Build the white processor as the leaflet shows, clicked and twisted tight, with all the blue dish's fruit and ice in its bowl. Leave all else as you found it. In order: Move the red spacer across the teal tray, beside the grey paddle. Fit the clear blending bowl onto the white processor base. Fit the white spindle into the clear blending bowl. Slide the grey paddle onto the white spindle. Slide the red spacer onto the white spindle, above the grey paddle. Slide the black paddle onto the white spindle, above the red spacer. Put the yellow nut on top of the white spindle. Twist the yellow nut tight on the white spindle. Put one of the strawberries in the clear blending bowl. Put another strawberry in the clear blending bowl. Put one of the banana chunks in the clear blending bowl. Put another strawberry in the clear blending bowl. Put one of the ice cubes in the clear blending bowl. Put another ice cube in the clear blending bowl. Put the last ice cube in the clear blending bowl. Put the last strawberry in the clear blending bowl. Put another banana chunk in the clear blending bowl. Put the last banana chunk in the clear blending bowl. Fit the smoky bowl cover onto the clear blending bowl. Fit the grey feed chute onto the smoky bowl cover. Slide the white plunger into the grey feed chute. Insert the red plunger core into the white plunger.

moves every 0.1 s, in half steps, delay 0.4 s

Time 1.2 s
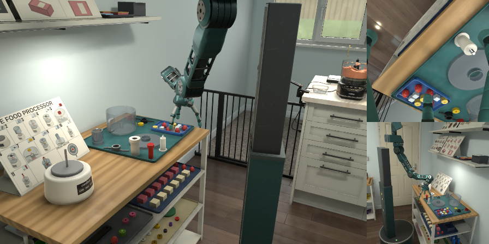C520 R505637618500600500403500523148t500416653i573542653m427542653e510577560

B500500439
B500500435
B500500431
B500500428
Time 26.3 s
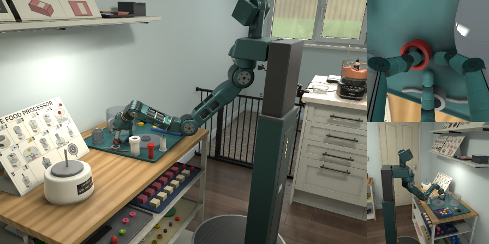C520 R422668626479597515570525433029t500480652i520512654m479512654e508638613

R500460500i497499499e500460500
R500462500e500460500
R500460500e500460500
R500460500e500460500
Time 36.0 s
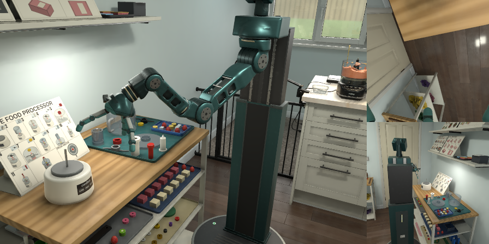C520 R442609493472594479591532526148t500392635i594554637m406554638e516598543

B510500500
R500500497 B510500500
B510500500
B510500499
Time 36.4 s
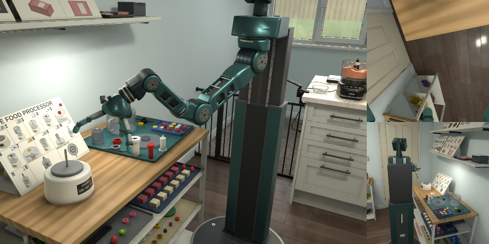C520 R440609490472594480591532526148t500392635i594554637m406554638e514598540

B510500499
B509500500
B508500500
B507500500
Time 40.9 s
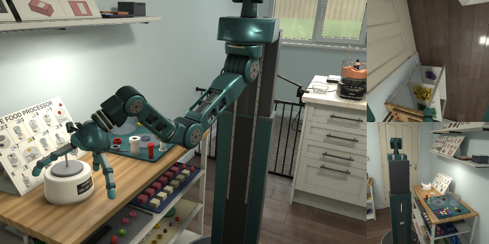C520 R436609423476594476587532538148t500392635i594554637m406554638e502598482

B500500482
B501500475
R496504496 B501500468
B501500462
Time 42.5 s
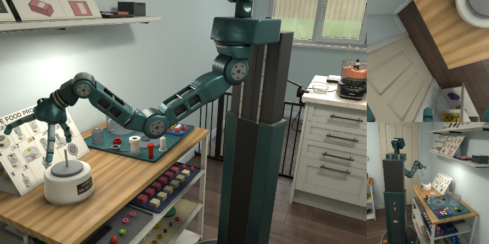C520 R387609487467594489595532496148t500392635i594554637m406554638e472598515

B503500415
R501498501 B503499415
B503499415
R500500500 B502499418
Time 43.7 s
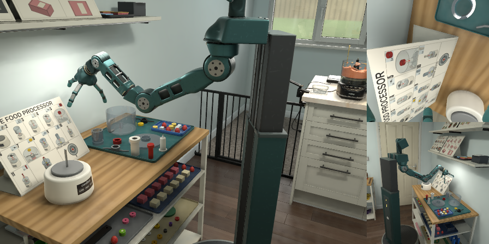C520 R385609618469594514567532433148t500392635i594554637m406554638e466598581

B501500452
B501500458
R500498497 B501500464
B501500471
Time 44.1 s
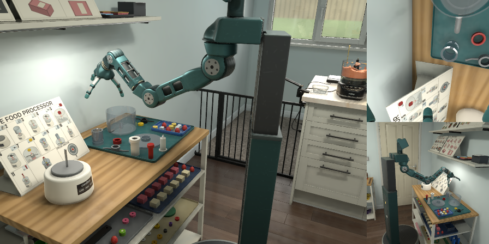C520 R400609649472594519553532422148t500392635i594554637m406554638e472598596

B501500478
R499500499 B500500485
R497500497 B500500491
hold
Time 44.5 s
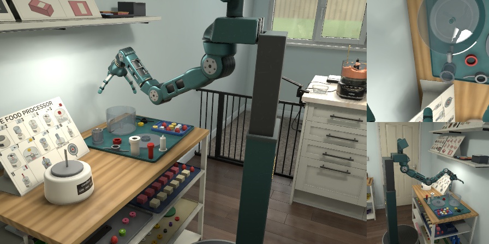C520 R412609667474594523544532416148t500392635i594554637m406554638e477598605

hold
hold
R499522501495500494500t500505505i495497503m504497503
R499548501489502488500t500503502i496497503
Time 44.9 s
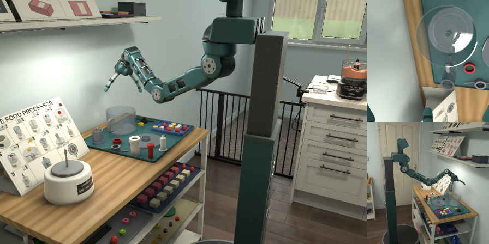C520 R417609672475594524540532414148t500392635i594554637m406554638e478598607

R496574501484504482500i498499501m502499501
R493588501481504479500t500502501i497498502m502499502
R494590503480502481500t500507504i490494506m509495506
R494588503481502482500t500498499i499500500m500500499
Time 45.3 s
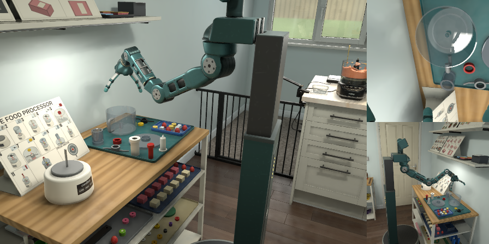C520 R416612672478595521541529413148t500394638i592553639m408553639e478597607

R497580503486502485500t500503502i494497503m507496503
R500566500493502493500t500498500i505503497m496502497
R501552501
R500540500
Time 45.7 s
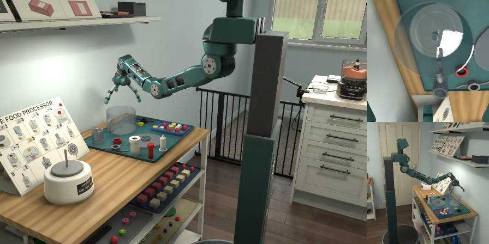C520 R416631672493600507542509410148t500399640i585549643m414550643e475589610

R500524500
hold
hold
hold
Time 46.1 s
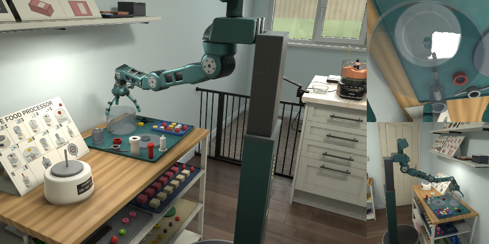C520 R416645672498600502541502409148t500397640i589551641m411551641e474585611

Rt500502502
Rt500508506i495497503m505497504
Rt500513509i490495507m510494508
Rt500513508i491495507
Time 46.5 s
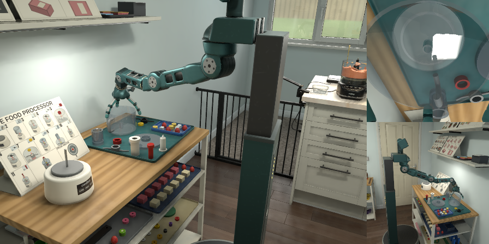C520 R416647672498600502541503409148t500397640i590552640m411552640e474585611

Rt500510506i490494508m510494507
Rt500496497i490494506m501500500
Rt500498498i499500500m502499501
Rt500514504i483490506m521488508
Rt500529508i462478508m540477510
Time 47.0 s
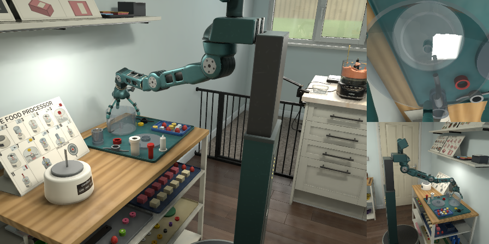C520 R416647672498600502541503409148t500408648i581547647m418547647e474585611

Rt500538508i449470505m553469507
hold
R499490501
R500468500
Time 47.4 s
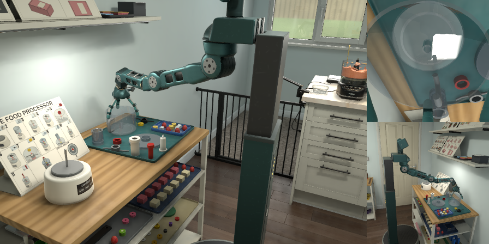C520 R416646672498600502541503409148t500409648i576544649m421545648e474585611

R497436494500498500500
R495412480500496500500
R489404453500492500500
R485416424500486500500
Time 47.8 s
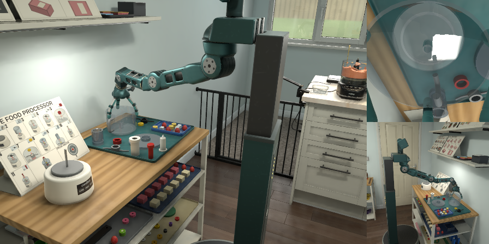C520 R416644672498600502541502409148t500410648i574543650m423545648e474585611

R479434403500482500500
R476450389500478500500
R475458384499478499500
R475460384497478500500i451471504
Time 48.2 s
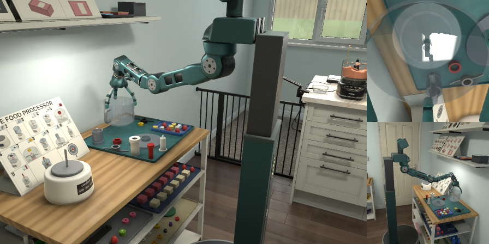C520 R413626663498600502546503411148t500411649i574543650m424544649e472589607

R476460386497478500500
R477460383499478499500
R477462383499478499500
R477464383500476500500
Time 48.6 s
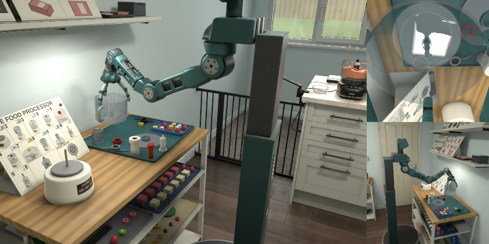C520 R408616639497600502560503420148t500411649i574543650m424544649e468595596

R479466383500476500500
R482468383497478500500
R484470382497478500500
R485472380500476500500
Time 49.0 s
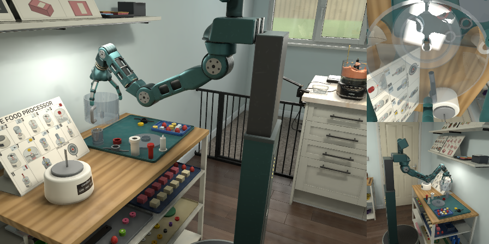C520 R402609614498600502573503431148t500411649i574543650m424544649e463595584

R488474381500476500500
R489476379499476499500i451470504m549472506
R492480379497478500500
R494482381499478501500
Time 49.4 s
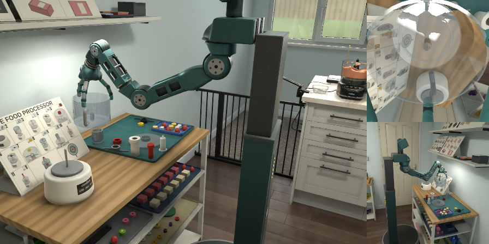C520 R398603588497600501583503445148t500411649i574543650m424544649e459594570

R496484381500476500500i451470504
R498486380500476500500i450470504
R499488378497476500500i450470504m549472506
R499490378497476500500i450470504m549472506
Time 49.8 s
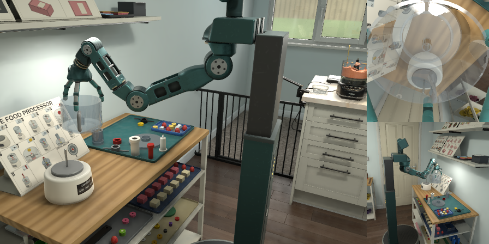C520 R395599562497600501592503460148t500411649i574543650m424544649e456591556

R501494383499476501500i450470504m549472506
R505496387500478500500i450470504m549472506
R505498408500482500500i450469504m549472506
R504502434499486501500i450469504m549472506
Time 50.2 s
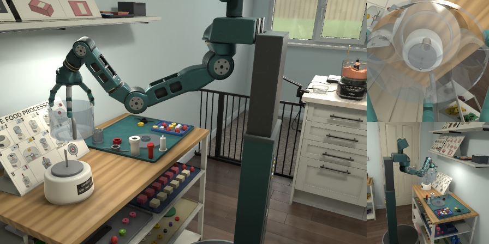C520 R394597535498600500597502478148t500411649i574543650m424544649e457588541

R503504465i450469504m549472506
Ri450469504m549473506
Ri450469504
Ri450469504
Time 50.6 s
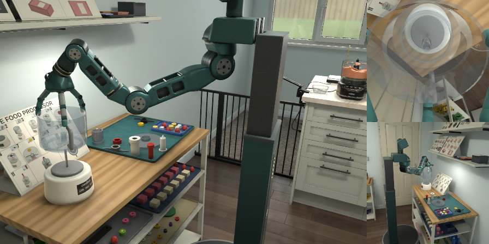C520 R395597515498600500600502492148t500411649i574543650m424544649e459585530

R500498500t501535507i450469504
Rt501535507i450469504
Rt501535507i450469504m548473506
R503504506500498497500t501535507i450469504m548473506
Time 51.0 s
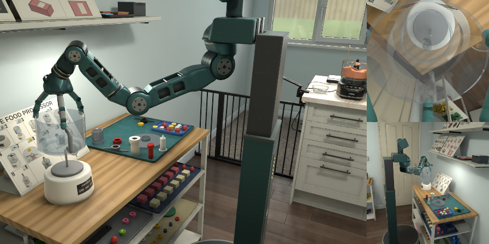C520 R395597513497600500600503492148t500411649i574543650m424544649e459585529

R504514510502498493500t501535507i450469504m548473506
R502538511502500493500t501535507i450468504m548473506
R503566506t501535507i450468504m548473506
R501576501t501535507i450468504m548473506
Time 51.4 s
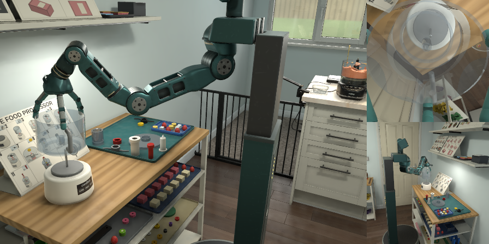C520 R395598513498600500600502493148t500411649i574543650m424544649e459585530

R500564500t501534507i450468504m548473506
R501546501t501534507i450468504m548473506
R503532500t501534507i450468504m548473506
R501520501t501534507i450468504m548473506
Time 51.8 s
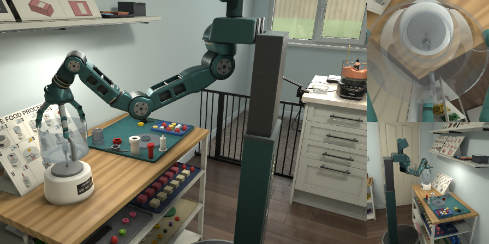C520 R395611515501600500600499493148t500411649i574543650m424544649e462592531

R501518501t501534507i450468504m548473506
R500512500500512500500t501534507i449468504m548473506
R501504499500530500500t501534507i449468504m548473506
R501504499499542499500t501534507i449468504m548473506
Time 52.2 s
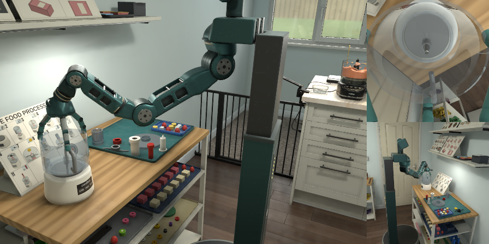C520 R395619515501600500600499493148t500411649i574543650m424544649e464597532

R501504499499546499500t501534507i449467504m548473506
R503504500500548500500t501534507i449467504m548473506
R501504501500548500500t501534507i449467504m548473506
R501504501500544500500t501534506i449467503m548473506
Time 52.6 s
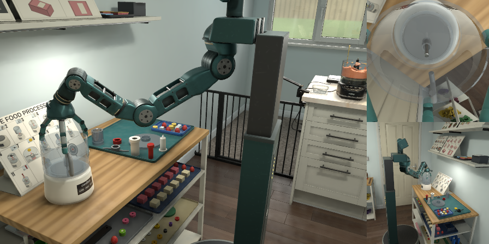C520 R395620515501600500597499474148t500411649i574543650m424544649e464596531

R501504501499536501500t501534506i449467503m548473506
R501504501499530501500t501534507i449467503m548473506
R501504501500528500500t501534507i449467503m548473506
R501504501500522500500t501534507i449467503m548473506
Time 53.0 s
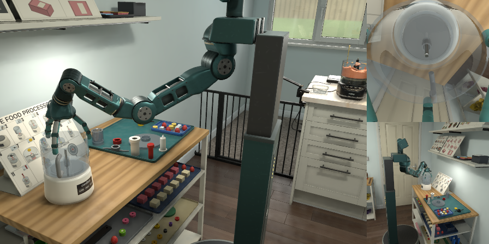C520 R395620515501600500582499443148t500411649i574543650m424544649e463592528

Rt501534507i449467503m548473506
Rt501534507i449467503m548473506
Rt501534507i449467503m548473506
Rt501533507i452468504m545475506
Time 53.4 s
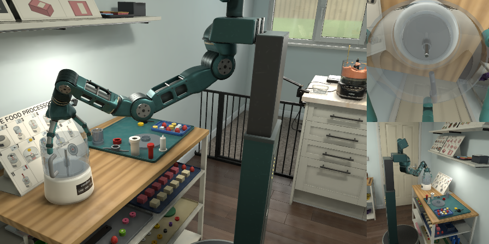C520 R395620515502600500573499431148t500411649i574543650m424544649e462590527

Rt501515505i477485507m521488507
Rt500499500i500500501m500500501
Ri501500500m499500500
Rt500499500i501500500m499500499
Rt500499501i500500501m500500499
Rt500498499i501501500m499501498
R500502500t500493495i508504495m491505493
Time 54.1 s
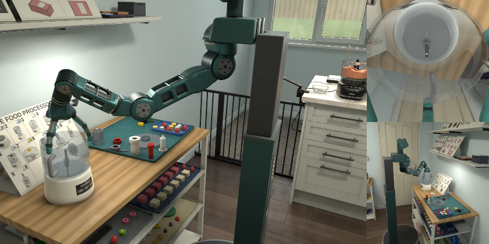C520 R395620515501600500572499430148t500408648i577544650m421546648e462590527

Rt500490492i512507490m484509489
Rm487508491
Rt500497498i504503496m493504496
R501498499m498501499
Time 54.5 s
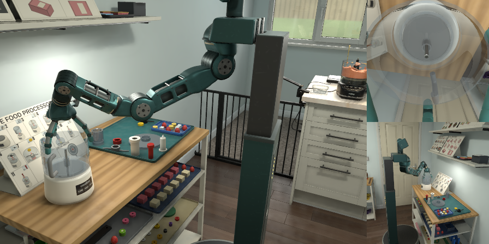C520 R395621515501600500570499428148t500405646i580546648m418547645e462590527

Rt500501501m501499501
R500484500m504498502
R499460501t500501500m504497502
R499446501m504498502
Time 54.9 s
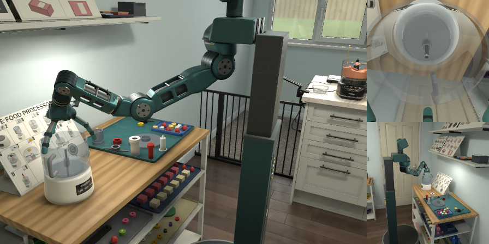C520 R395621515501600500569499428148t500397641i589551641m406555637e462590527

R501448501m503498502
R501462501
hold
hold
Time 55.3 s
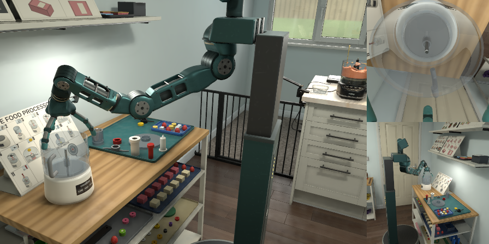C520 R395614515501600500569499428148t500399641i588551641m411552640e461586526

hold
R500500500
R500496503499500501500t500503502i497498503m503498502
R498484518493500501500t500508506i492495506m508496506
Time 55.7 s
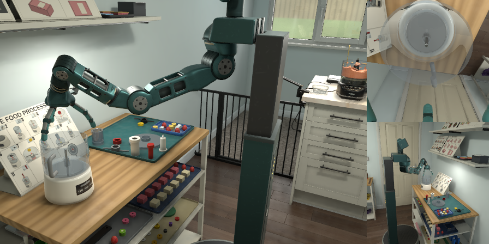C520 R395609515501600500569499428148t500399641i588551641m412551641e460583526

R493482542484502504500t500511508i489494509m510494508
R488506576473502509500t500510507i489494508m509495507
R491534606464502511500t500509506i489494506m509495506
R503542622465502513500t500508503i488493503m510494504
R519538624471502516500t500508501i490494501m510494502
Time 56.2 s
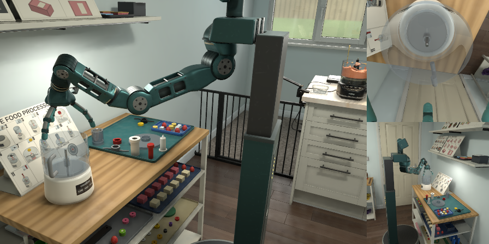C520 R395607517500600496569497428148t500404645i584548645m417548645e459584529

R538536618478502515500t500507501i491495501m509495501
R551532611485502514500t500505500i490494500m510494500
R559530606492504512500t500505500i489494500m510494500
R567532602497506511500t500509500i490494500m510494500
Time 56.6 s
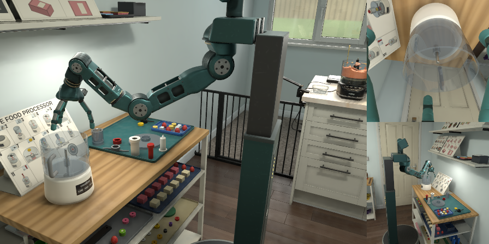C520 R394613540490596473569487429147t500416652i569540652m429541652e463602552

R574532598501506507500t500510500i490494500m510494500
R580532592504506504500t500509500i490494500m510494500
R584534588510508502500t500508500i490494500m510494500
R587534583513510499500t500509500i490494500m510494500
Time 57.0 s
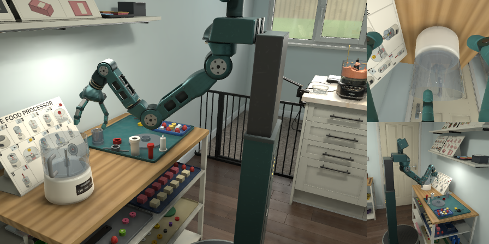C520 R406620563479591464569488428122t500425653i556532652m442534653e475617567

R592534576514510495500t500510500i490494500m510494500
R595534570514512492500t500510500i490494500m510494500
R599536566516514488500t500510500i490494500m510494500
R602534561518516484500t500510500i496497500m509495500
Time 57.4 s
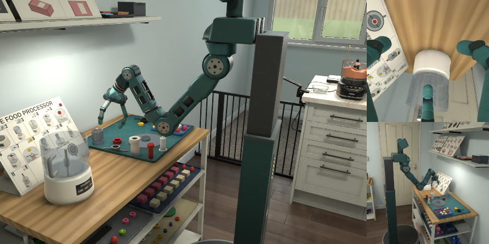C520 R424627583474592470565494424095t500437653i544526653m454527653e490627574

R605532555518516481500t500512500i495497500m505497500
R607532551517516477500t500512500m504498500
R607530546517516474500t500505500i499499500m501499500
R597526538514516474500t500509498i487493496m513492496
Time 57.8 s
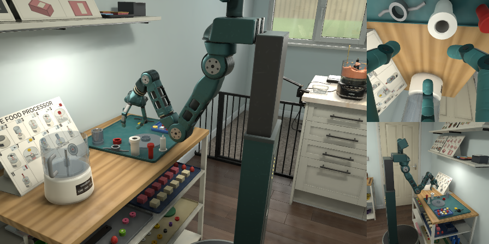C520 R446635598477596483557499418067t500450653i532519653m466520653e504634575

R573524526511512479500t500503500i499500500m501500500
R543522515506508486500t500506499i495497499m505497499
R518514508t500501501i505503502m494503502
hold
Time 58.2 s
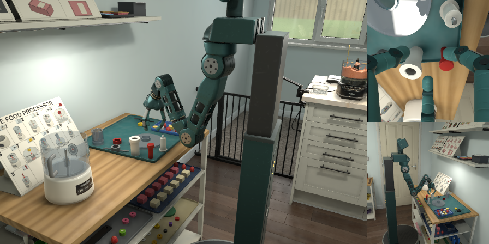C520 R469641608492600496547500411053t500462653i529517652m471517652e515637572

R500500500501500499500
Ri502501500m498501500
hold
R500504500
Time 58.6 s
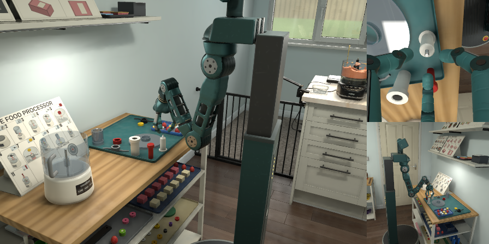C520 R478645611500600499542500409045t500467652i526515652m474515652e519638570

R500520500
R500538500
R500544500
R500542500
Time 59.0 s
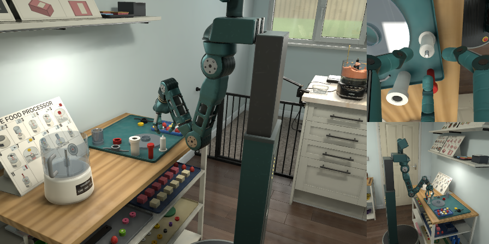C520 R478645611500600500542500409050t500467653i528516653m471517653e519638570

R500536500
R500528500
R500514500
hold
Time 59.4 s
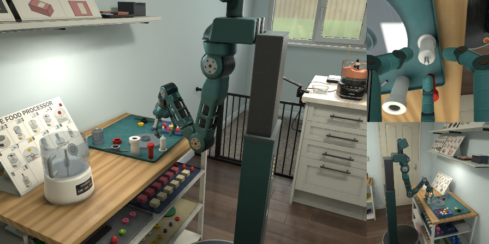C520 R478653611501600500542500409050t500467653i529516653m471517653e525640565

R500500500
hold
Rt500504500i497498500m503498500
Rt500510500i492495500m508495500
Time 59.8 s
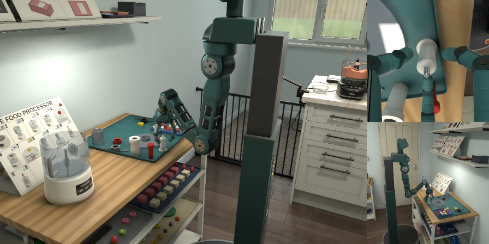C520 R478658612500600500542500409050t500467653i529516653m471517653e527640564

Rt500513500i489494500m510494500
Rt500513500i489494500m511494500
Rt500506500i490494500m511494500
Rt500501500i498499500m502499500
Rt500515493i483490490m517490490
Rt500526485i470483478m530483478
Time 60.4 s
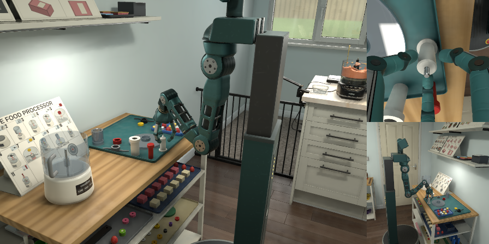C520 R478658612500600500542500409030t500478653i520512653m479512653e527640563

R500496500t500530481i464479471m535479471
R500476500t500530481i464479470m535480471
R497450500501500501500t500527483i465480472m533481474
R485426498504500502500t500522488i471483479m527484482
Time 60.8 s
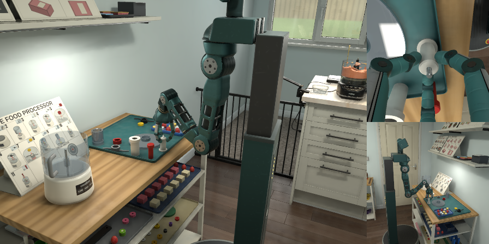C520 R478658612500600500542500409022t500482653i517510653m483510653e527640563

R465416494510500502500t500524486i469482476m529484479
R433420489518500505500t500527483i466480472m532482475
R406430481525500510500t500529481i463478468m535480471
R397438467526500511500t500527483i466480472m532482475
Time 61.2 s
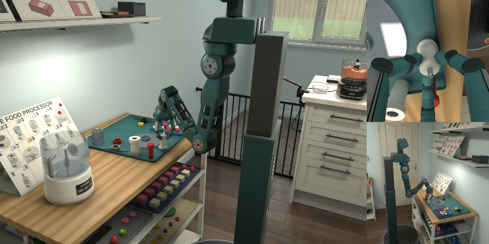C520 R478650611500600501542501409020t500483652i517510653m484509652e521639568

R400438456525498512500t500522488i471483479m527485482
R407438447521496514500
R412440440518494513500
R417442430515494513500m527485481
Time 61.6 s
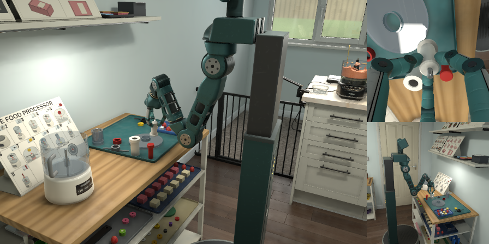C520 R462634609495599516541517410020t500483652i517510652m484509652e504634569

R423444422511492512500
R426446416508490512500
R430448412507488510500
R434450408505486509500
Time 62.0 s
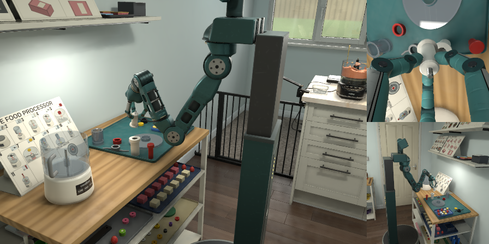C520 R441620598485594531541534416021t500483652i517510653m483510652e489628561

R437452405504486507500
R440458400501484504500
R443462397499482501500
R445466396497478497500t500524486i469481476m529484479
